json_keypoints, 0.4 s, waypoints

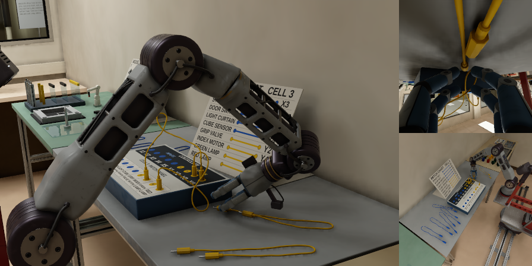R 782 110 35, -49 67 -55, -81 -59 1, 18, tips 18 -17 147, 18 17 147, -18 17 146, -18 -17 146. Base. Camera 203 -1000 510, 42 88 -23, 90 -44 -6
{"arm": {"points": [841.1, 29.4, 101.2, 797.1, 121.2, 35.0, 766.6, 99.2, 35.4], "thumb": [18.0, -16.7, 146.9], "index": [18.4, 16.9, 146.7], "middle": [-18.4, 16.5, 146.3], "ring": [-18.4, -17.1, 146.2]}, "base": [0.0, 0.0, 0.000]}

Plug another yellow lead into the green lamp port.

{"arm": {"points": [841.0, 29.1, 93.1, 794.9, 119.3, 26.7, 768.9, 100.5, 27.1], "thumb": [18.9, -12.7, 146.9], "index": [18.4, 12.8, 146.6], "middle": [-18.4, 13.5, 146.3], "ring": [-18.4, -14.1, 146.2]}}
